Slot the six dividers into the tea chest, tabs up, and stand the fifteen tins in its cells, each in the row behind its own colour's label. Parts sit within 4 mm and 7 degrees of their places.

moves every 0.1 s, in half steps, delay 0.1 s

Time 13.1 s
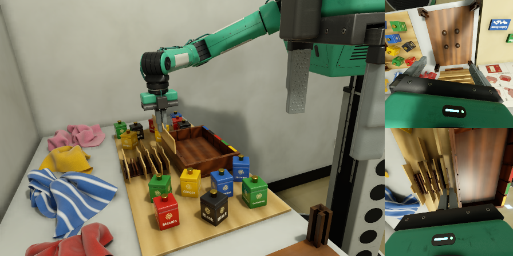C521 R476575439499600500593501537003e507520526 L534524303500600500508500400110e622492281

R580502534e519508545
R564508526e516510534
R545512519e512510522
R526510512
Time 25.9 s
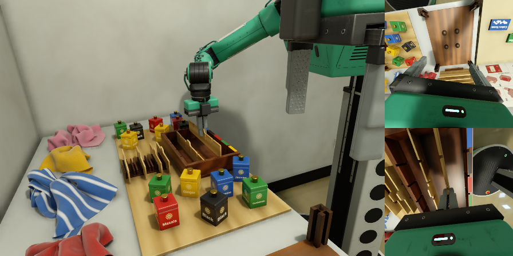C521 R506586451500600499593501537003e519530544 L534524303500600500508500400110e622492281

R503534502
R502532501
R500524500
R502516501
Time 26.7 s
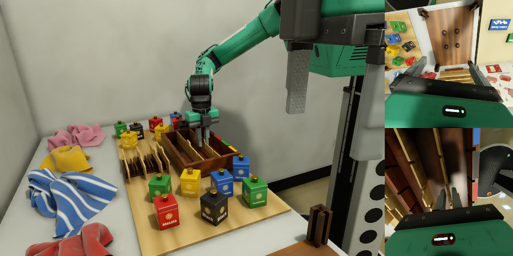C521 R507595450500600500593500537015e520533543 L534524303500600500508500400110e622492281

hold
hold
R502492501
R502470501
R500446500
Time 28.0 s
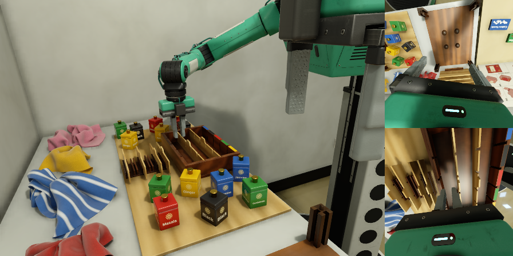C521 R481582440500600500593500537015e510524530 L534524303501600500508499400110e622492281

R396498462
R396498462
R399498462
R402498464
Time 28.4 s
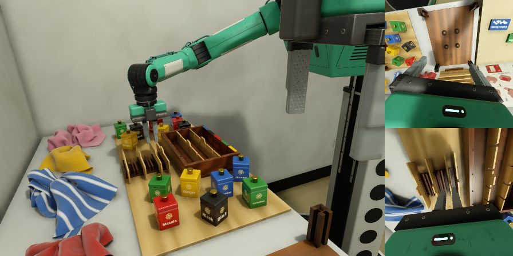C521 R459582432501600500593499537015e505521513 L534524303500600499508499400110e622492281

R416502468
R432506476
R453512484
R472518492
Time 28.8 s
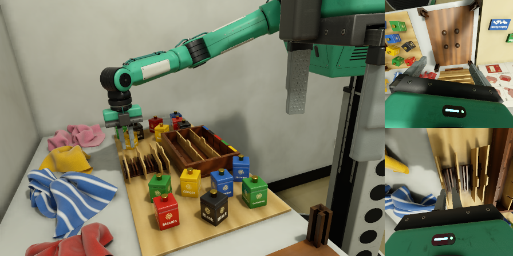C521 R444583426501600500593499537015e504518497 L534524303500600500508500400110e622492281

R488516497
R497512501
hold
R503502502
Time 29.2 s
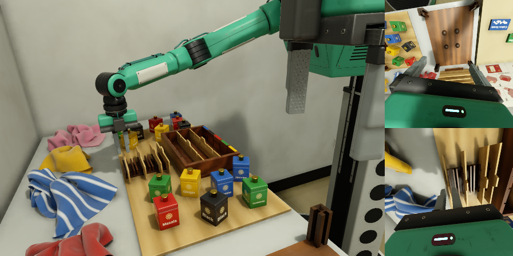C521 R442586425500600500593500537015e504518495 L534524303500600500508499400110e622492281

hold
hold
hold
R501508503
R502520504
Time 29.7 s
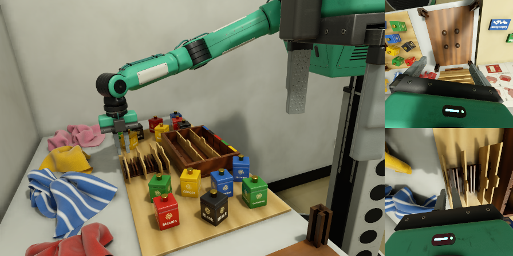C521 R442587425500600500593500537015e505519494 L534524303500600500508500400110e622492281

R503536502
R503542502e507510478
R502534501
R501520503500500500485
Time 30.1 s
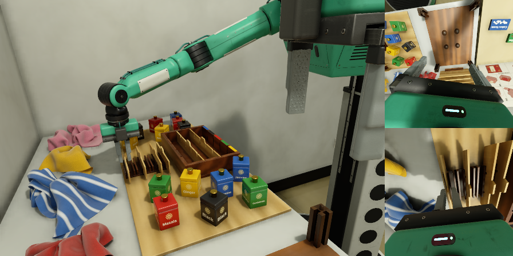C521 R442595425500600500593500537015e506521492 L534524303500600500508500400110e622492281

R503510502
hold
hold
hold
hold
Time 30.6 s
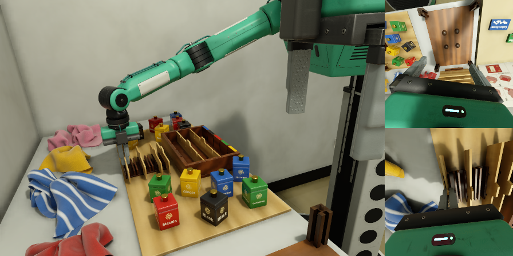C521 R442596425500600500593500537003e506522491 L534524303500600500508500400110e622492281

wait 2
R502498504
R502484504
R502464504
R502432501
R502410501
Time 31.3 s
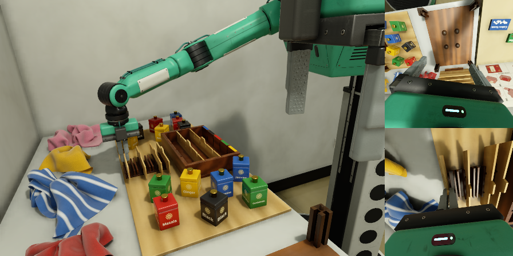C521 R442590425500600500593500537003e505519494 L534524303501600500508500400110e622492281

R504410500500502500500
R513430501500506500500
R534458503498522499500e495490530
R559482504498538499500
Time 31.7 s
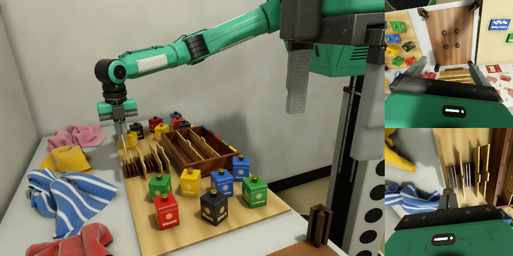C521 R444575425499600500594501533003e503515498 L534524303500600500508500400110e622492281

R581494507500552500500
R597498508501562498500
R603498506499568497500
R606500506499570497500
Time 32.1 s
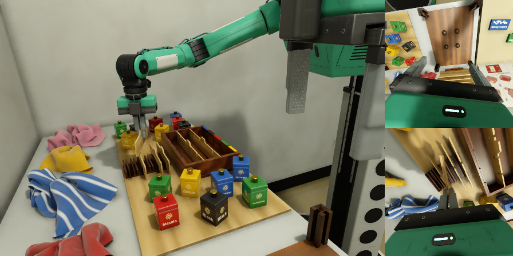C521 R461574426499600500600501494003e504519509 L534524303500600500508500400110e622492281

R604500505501570498500e520536532
R604500505501568498500
R603500506500568500500
R603500506500568500500
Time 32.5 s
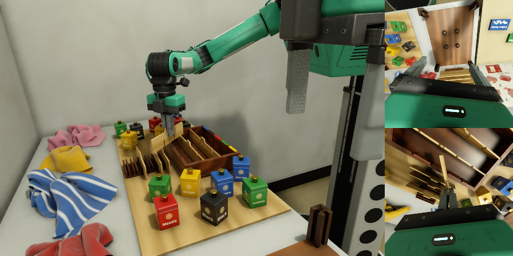C521 R485574427499600499581500441003e510529518 L534524303500600500508500400110e622492281

R598500506500564500500
R589502505499560497500e525540506
R575506505499550497500e515520507
R557508503500538500500e503504507
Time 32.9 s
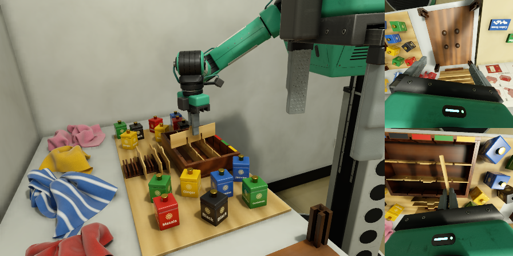C521 R504575428499600499549500413003e515537520 L534524303500600500508500400110e622492281

R538508503500524500500e502502504
R522508502500514500500e504506500
R511508502
hold
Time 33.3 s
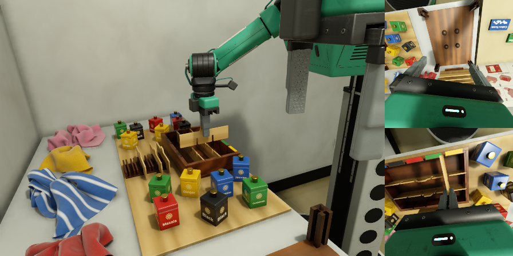C521 R509577429499600500538500407003e516537521 L534524303500600500508500400110e622492281

R502502501
hold
hold
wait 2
R501506503
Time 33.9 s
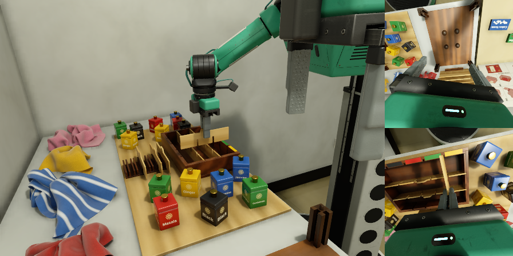C521 R509578429499600500538500407003e516538521 L534524303500600500508500400110e622492281

R501516503500502500500
R501526503
R501528503
R501524503
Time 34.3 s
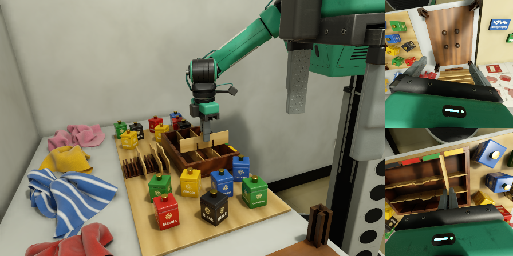C521 R509582429499600500537500407003e517539521 L534524303500600500508500400110e622492281

R502516501
R502508501
hold
hold
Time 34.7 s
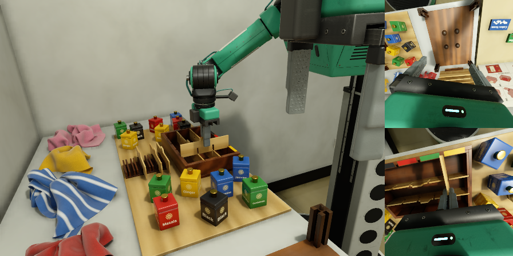C521 R509585429499600500537500407003e518540522 L534524303500600500508500400110e622492281

hold
R501508503
R501518503
R503528502
R503532502
R503532502
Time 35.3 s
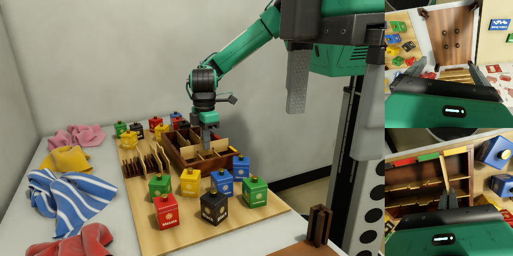C521 R509590429499600500537500407003e519542522 L534524303500600500508500400110e622492281

R501526503
R502518501
R502510501500500500512
R502504501
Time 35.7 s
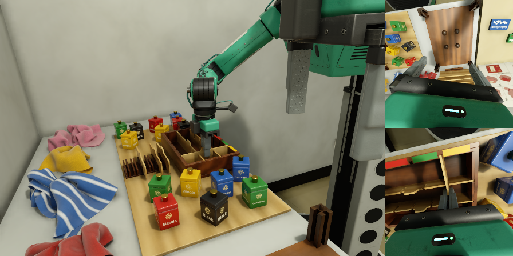C521 R509595429499600500537500407005e521544522 L534524303500600500508500400110e622492281

hold
R502500501
hold
hold
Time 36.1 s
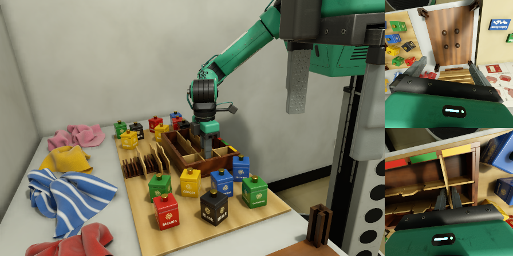C521 R509595428499600500537500407015e521544522 L534524303500600500508500400110e622492281

R501492503
R501468503
R501446503500498500500
R496438502500494500500e478470498
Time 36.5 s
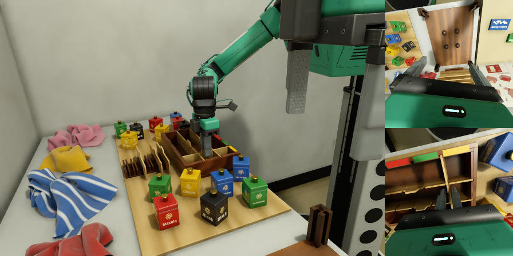C521 R508591429499600500537500407015e520543522 L534524303500600500508500400110e622492281

R486444503500486500500
R466464502500470500500
R444484502500454500500
R429494504500442500500
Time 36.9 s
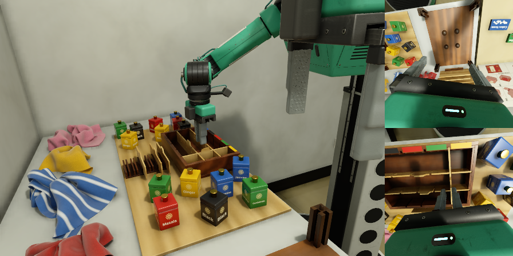C521 R501582429499600500556500417015e514535521 L534524303500600500508500400110e622492281

R421498504500434500500
R419500505498432499500
R419498505498432499500
R419496505500432500500
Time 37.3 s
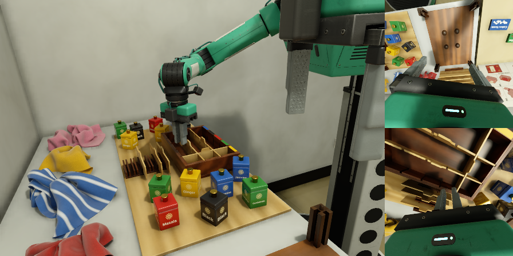C521 R484582429500600499588499453015e509527520 L534524303500600500508499400110e622492281

R420496503499432502500
R420498503499432502500
R420498506499432502500
R426498505500436500500
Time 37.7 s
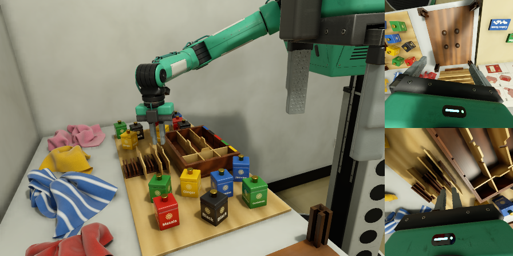C521 R467582429501600500600500501015e506520515 L534524303500600500508499400110e622492281

R435500506499444502500
R450506504499456502500e489482472
R465512503501468503500
R480514502501480503500
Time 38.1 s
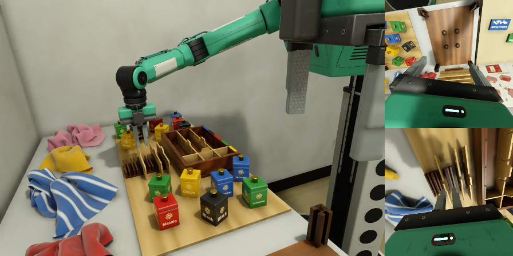C521 R455584430500600500594500534015e504517510 L534524303500600500508499400110e622492281

R492512502
R500512504500498500500
R502508504
R502504501
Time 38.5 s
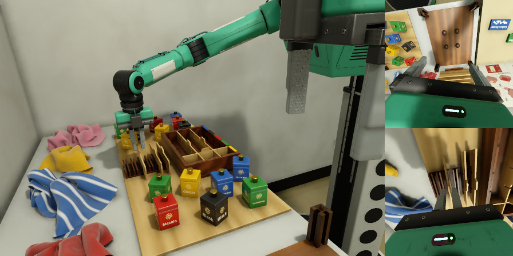C521 R454586430500600500593500538015e504518508 L534524303500600500508500400110e622492281

R502500501
hold
hold
R502508501
R500520500499500502500
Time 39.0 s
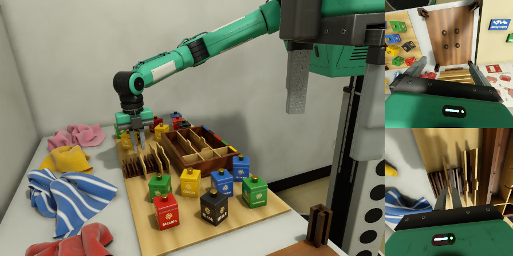C521 R454587430500600500593500537015e504518508 L534524303500600500508500400110e622492281

R503536499
R502542501
R502536501
R502522501500500500485
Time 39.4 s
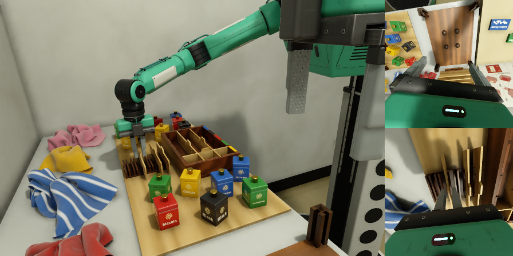C521 R453594430500600500593500538015e505522506 L534524303500600500508500400110e622492281

hold
R501500503
hold
hold
hold
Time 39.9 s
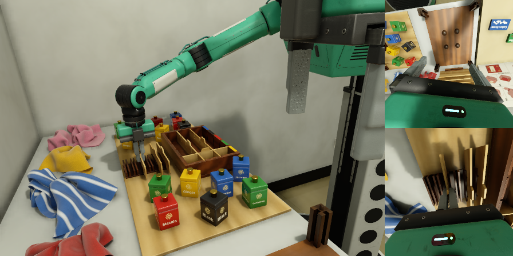C521 R454597429500600500593500537003e506523505 L534524303500600500508500400110e622492281

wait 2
R501496503
R501484503
R501464503
R502432501
R504410500e486458515
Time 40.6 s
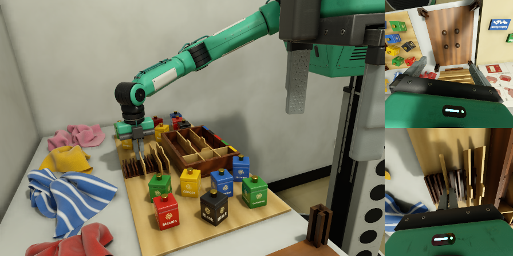C521 R453593430500600500593500538003e505521507 L534524303501600500508500400110e622492281

R504412500500502500500e485456512
R510430504500508500500
R526458507500522500500
R545480512498538499500
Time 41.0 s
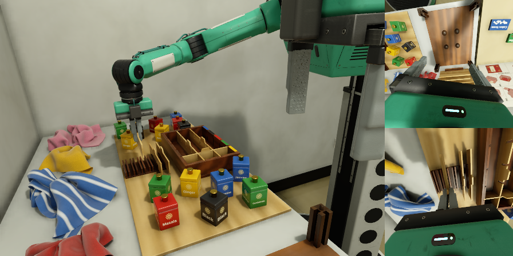C521 R455575430499600500594501533003e502513512 L534524303500600500508500400110e622492281

R563496517499554497500
R572498517501564498500
R576500518500566500500
R578500519500568500500e515522536
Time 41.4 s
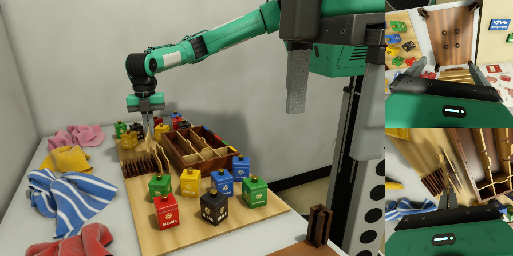C521 R468574433499600500600501493003e505518521 L534524303500600500508500400110e622492281

R580500520501568498500
R578498519501568498500
R578500519500568500500
R576498518498568499500
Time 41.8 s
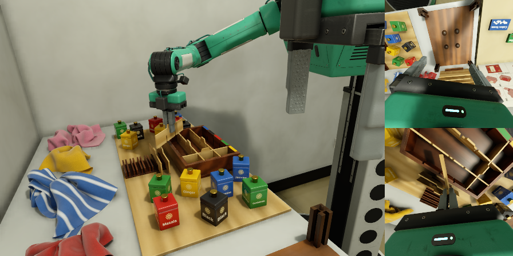C521 R484574437499600500584501446003e510524528 L534524303500600500508500400110e622492281

R571500519498564499500
R567500517500560500500
R555504514500550500500
R543508511501538498500
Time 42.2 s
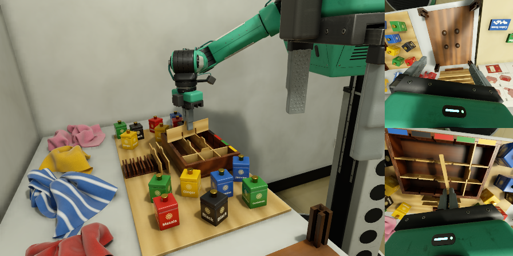C521 R499575440499600500552500415003e515531533 L534524303500600500508500400110e622492281

R528510508501524498500
R518510505500514500500
R510506504500506500500
R503504502
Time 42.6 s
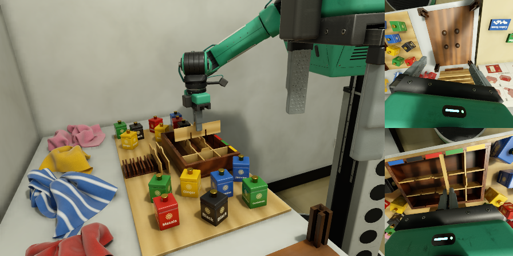C521 R504577441499600500538500407003e517534534 L534524303500600500508500400110e622492281

hold
hold
hold
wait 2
R501508503
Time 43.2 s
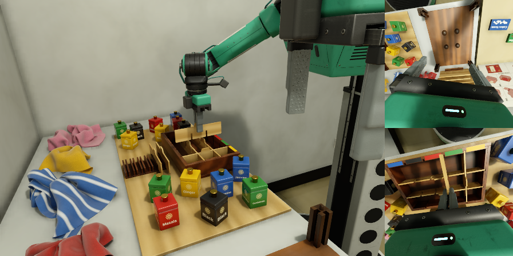C521 R504577441500600500537500407003e517534534 L534524303500600500508500400110e622492281

R499516502
R500526500e503504499
R502528501
R502524501
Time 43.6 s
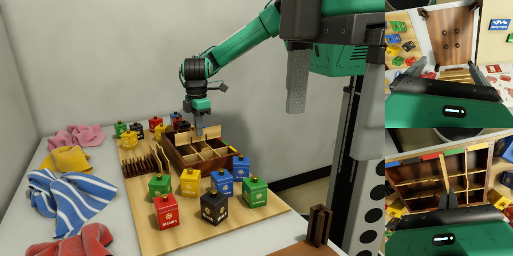C521 R503582441500600500538500407003e517535534 L534524303500600500508500400110e622492281

R501516503
hold
hold
hold
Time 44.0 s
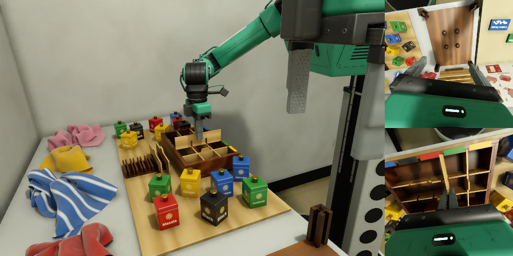C521 R503584441499600500538500407003e518535534 L535524303500600500508500400110e622492281

R502504504501502498500
R504504505502504497500
hold
R503502507
R502498504498502499500
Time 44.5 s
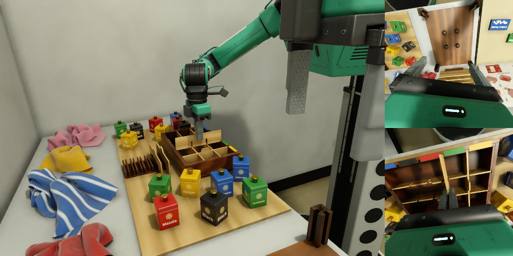C521 R503585441500600500536500407003e518536534 L534524303501600500508500400110e622492281

hold
R503498502500500500500
hold
R502500501501498498500
